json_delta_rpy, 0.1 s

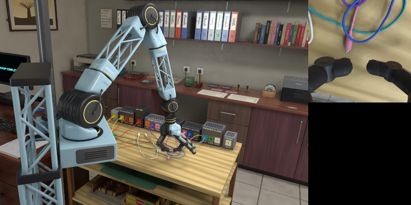R 548 191 861, 8 -3 -100, 89 -44 9, 19, tips 0 -23 158, 30 124 158, 0 20 160, -30 124 157. Base. Camera -9 -986 1565, 33 89 -31, 94 -34 4

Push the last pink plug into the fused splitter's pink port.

{"arm": {"position": {"x": -1.0, "y": 4.0, "z": -5.8}, "rotation": {"roll": 0.0, "pitch": 0.0, "yaw": -1.5}, "grip": 0.11}}
